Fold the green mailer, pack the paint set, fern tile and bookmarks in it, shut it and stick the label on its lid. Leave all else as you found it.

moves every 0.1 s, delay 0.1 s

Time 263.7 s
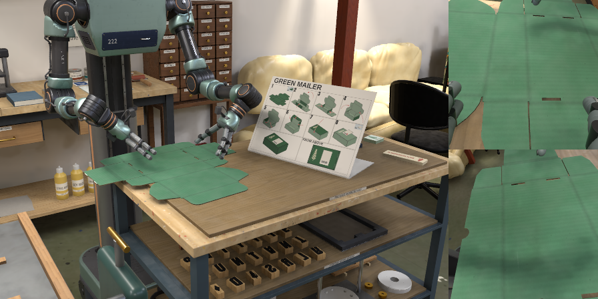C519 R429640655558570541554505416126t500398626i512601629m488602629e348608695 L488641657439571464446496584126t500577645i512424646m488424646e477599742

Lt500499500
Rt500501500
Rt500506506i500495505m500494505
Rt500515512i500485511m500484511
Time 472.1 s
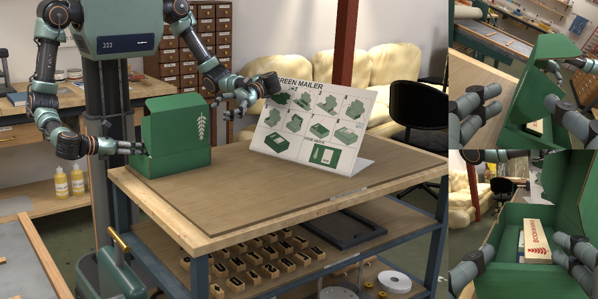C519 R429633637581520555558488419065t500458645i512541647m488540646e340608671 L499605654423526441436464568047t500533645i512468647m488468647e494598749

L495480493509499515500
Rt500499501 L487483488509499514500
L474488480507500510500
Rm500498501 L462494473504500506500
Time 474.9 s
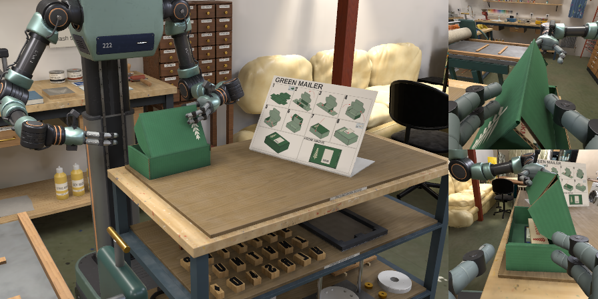C519 R407622628581521554557488419065t500458646i512540646m488540647e317597662 L467612656428526435433503575048t500532646i512468647m488466647e467609761

L493515512490501486500
L494516510490502486500m500504500
L494516509490502485500m500505500
L494517509490502485500
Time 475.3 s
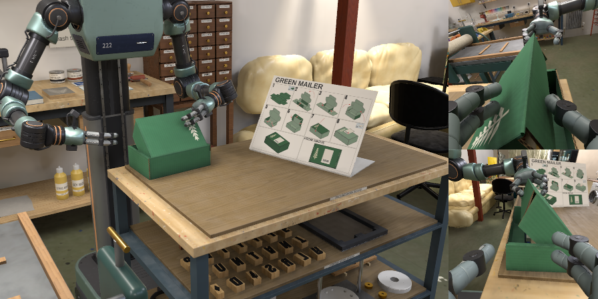C519 R407622628581520554557488419065t500458646i512540646m488540647e317597662 L463618661433530432438527574049t500533645i512468647m488466647e461609767

L495517508490502485500t500497500m500505500
L495517507491503485500
L494515506492503486500m500506499
L496510504495502491500
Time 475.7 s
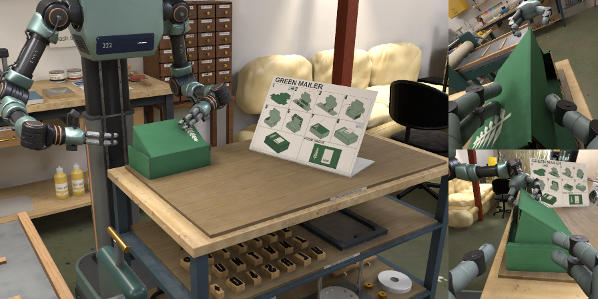C519 R407622628581521554557488419065t500458646i512540646m488540647e317597662 L461625663438534430448549570050t500534646i512468647m488467647e456608772

L498504502498501496500
Lm500507499
Lt500496499
Lm500508499
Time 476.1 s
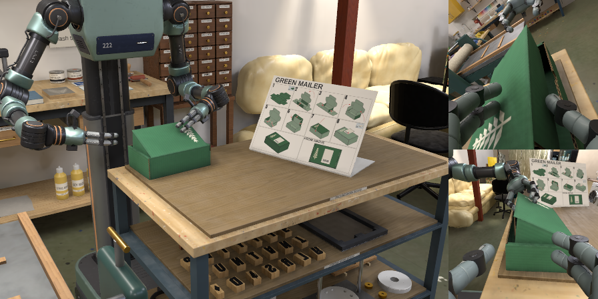C519 R407622628581521554557488419065t500458646i512540646m488540647e317597662 L460627664440536429454557568050t500534646i512468647m488466647e454608773

hold
R498499501
Lm500509499
R498499502 Lt500495499
hold
Lm500509499
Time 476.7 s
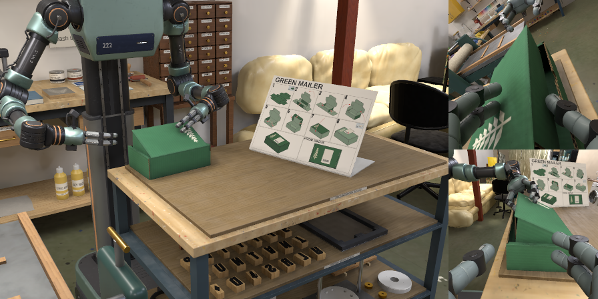C519 R406622629581521554557488419065t500458646i512540646m488540647e316597662 L460627664440536429454557568050t500534645i512468647m488466647e454608773

Lm500510499
L498500501501499501500t500504500i500492500m500501500
L495500501505498504500t500512500i500487500m500494500
L491500502508497506500t500513500m500491500
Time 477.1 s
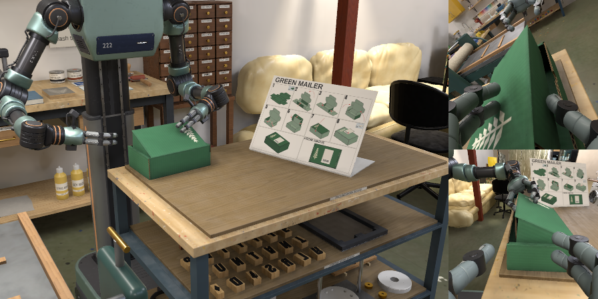C519 R406622629581521554557488419065t500458646i512540646m488540647e316597662 L460628664440537429453555568055t500537645i512464647m488465647e453608773

L490500501509496506500t500511500i500493500m500491500
L491501501508496506500t500505500m500493500
L494501502507496507500t500501500m500496500
L496502503507496508500t500499500
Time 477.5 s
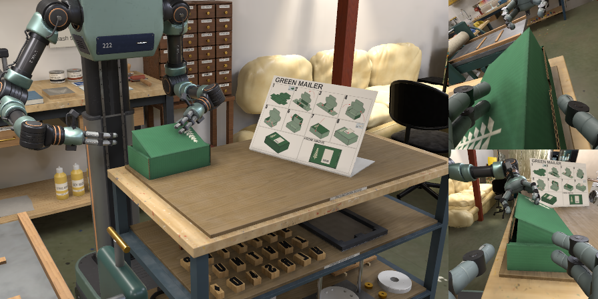C519 R406622629581520554557488419065t500458646i512540646m488540647e316597662 L456628664440539430444542571077t500548646i512455647m488453647e449608772

L497503502507496508500t500498500
L497504502508495509500m500503500
L496505503509494510500t500499500
L495506503509494510500m500504500
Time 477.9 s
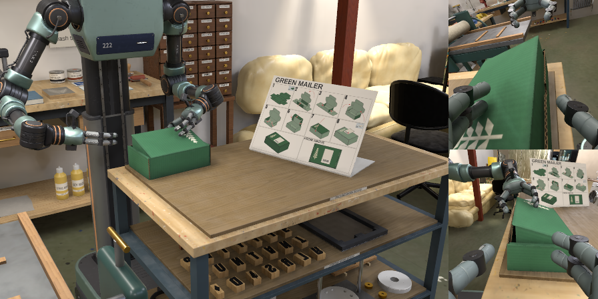C519 R406622629581521554557488419065t500458646i512540646m488540647e316597662 L455629665440539430435528571077t500547646i512455647m488451646e447608772

R500499501 L496507502508495509500
L498506502506497507500m500505500
L499506502m500506500
L500505502
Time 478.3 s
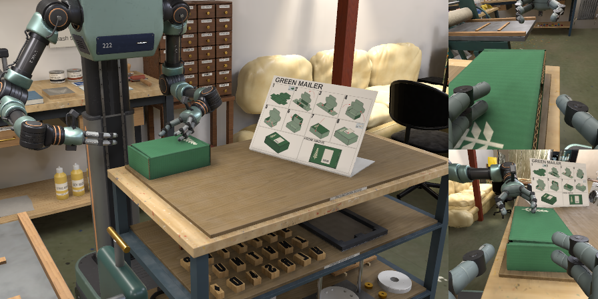C519 R406622628581521554557488419065t500458646i512540646m488540647e316597662 L454632665440539430428513569077t500547646i512455647m488451646e445608773

Lm500506501
Lm500506501
hold
Lm500506500
hold
Lm500506500
L499496502
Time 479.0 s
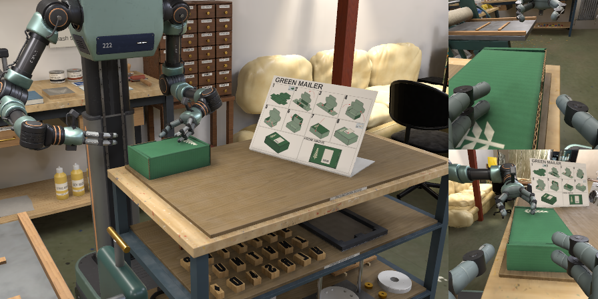C519 R406622629581521554557488419065t500458646i512540646m488540647e316597662 L454633665440539430428513569075t500547646i512455647m488454647e445608773

L499484502m500506500
L500472501m500503500
L500467501m500497500
L500473501m500496500
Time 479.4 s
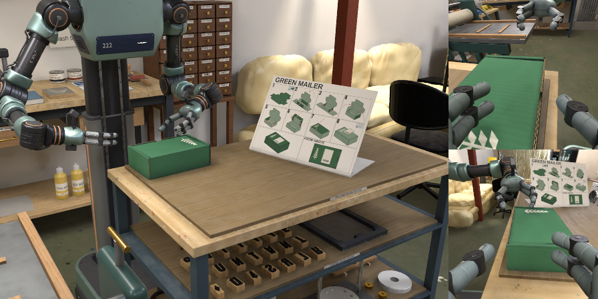C519 R406622628581520554557488419065t500458646i512540646m488540647e316597662 L454625666440540430428512569073t500547646i512455647m488459647e446608773

L500485501
L500495501
hold
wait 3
L500499503
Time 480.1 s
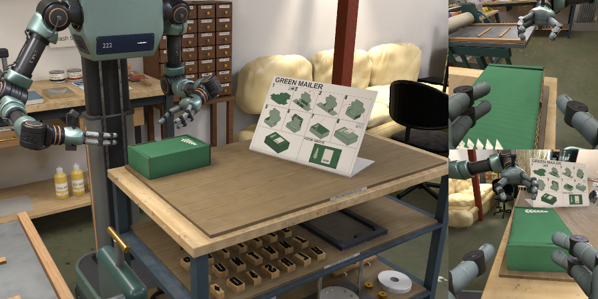C519 R406622628581521554557488419065t500458646i512540646m488540647e316597662 L454620665440540430429512569075t500547646i512455647m488455647e447608773

hold
hold
hold
R501497503493498498500 L519500498501497493500t500493500i500507500m500507500
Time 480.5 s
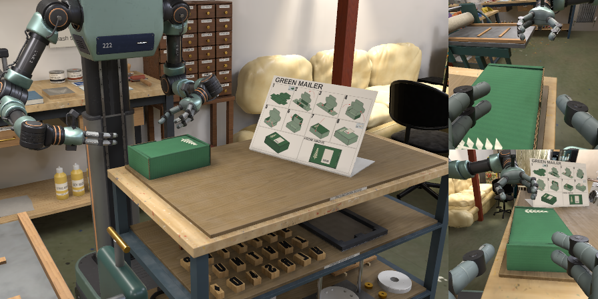C519 R406622629581521554557488419065t500458646i512540646m488540647e316597662 L454620666440540430429512569075t500547646i512455647m488455647e447608773

R503495504486496496500 L538500495502494486500t500488500i500512500m500512500
R504494505482494495500 L549498493502492483500t500488500i500512500m500512500
R505494505482494495500 L549495494502492483500t500488500i500512500m500512500
R504494504483494495500 L548491494501492483500t500497499i500503499m500503499
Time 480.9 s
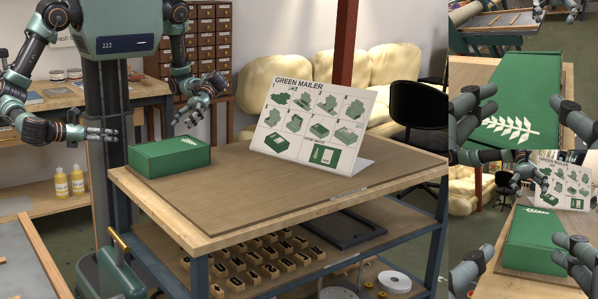C519 R407621629580526555560473425065t500458646i512540646m488540647e315596662 L467620664452550428427522564055t500537646i512465647m488465647e457608774

R502495504483494496500 L548488494500492483500t500486497i500511498m500511498
R502494505483494496500 L546484494499492484500t500497500i500502500m500501500
R503494505483495495500 L546481494499492484500t500487497i500510498m500510498
R504494505483495495500 L546478495498492483500t500502501i500500501m500500501
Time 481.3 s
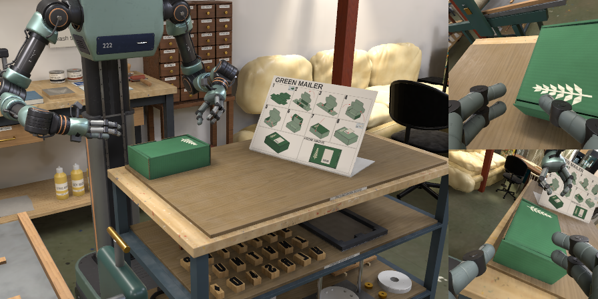C519 R409619631577534554564452440065t500458646i512540646m488540647e314596662 L487616661473560424427539556035t500525644i512474646m488474646e472605774

R503495505483494495500 L545475495497492484500t500492498i500506499m500507499
R503495505482494495500 L543471496496492484500t500505502i500497501m500497501
R503495505483494495500 L541469496496492484500
R503494505483494495500 L539467497496493484500i500497501
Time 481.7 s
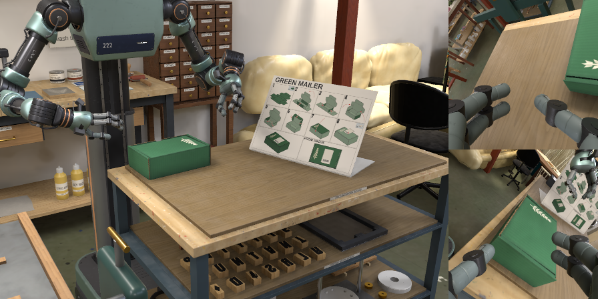C519 R410618632575541551563434459065t500458646i512540646m488540647e313595662 L507606658496561421433557547027t500521644i512477646m488478646e485600775

R502494504483494495500 L537465497495493485500
R503494504483495495500 L535462498494494485500
R503494505483495495500 L533460499494494485500
R503495505483494495500 L530458500494494485500
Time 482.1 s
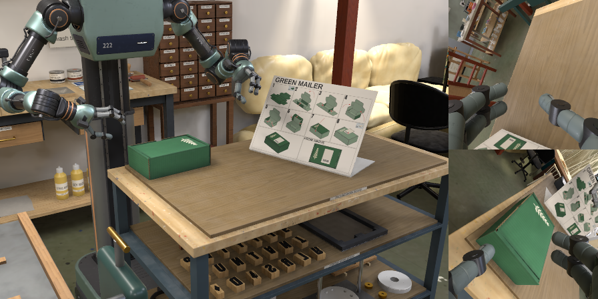C519 R411616634575548546561423482065t500458646i512540646m488540647e311594662 L524591657516554417443574537036t500527645i512474647m488474646e496593775

R502495505483494495500 L528457501494494486500
R502495505483495495500 L525456501493495486500
R502495505483495495500 L524454502493496485500
R503495505483494495500 L521452503493496485500
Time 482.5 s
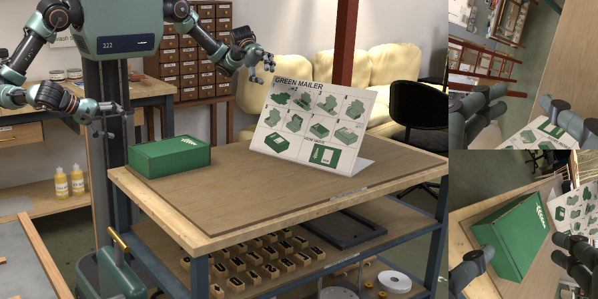C519 R413614635575553540555417507065t500458646i512540646m488540647e309592663 L536574657533542415457587526036t500527645i512474647m488474646e506585776

R503494505483494495500 L518451504493496485500
R503494505482494495500 L516450504493496485500
R502495504483495496500 L513451505493497486500
R502495504483495496500 L510450506493497486500
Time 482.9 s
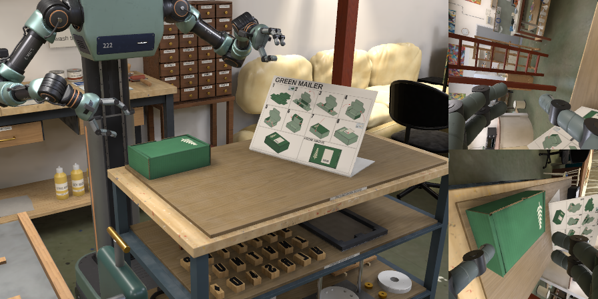C519 R414612637576557532547418533065t500458646i512540646m488540647e307591665 L545553658545525414476596515036t500527645i512474647m488474646e514575778

R502495505483494495500 L508449507492497485500
R502495505483494495500 L505448507492498485500
R502495505484495495500 L502448508493499485500
R501497503490497497500 L500447509493499485500
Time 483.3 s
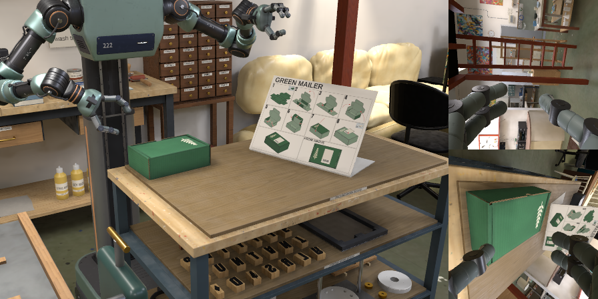C519 R416610638577559524538426556065t500458646i512540646m488540647e305591667 L549532660551506414496600505036t500527645i512474647m488474646e519565781

L498451509493499485500
L497470506496499491500
R499499500500500500500 L498488503
hold
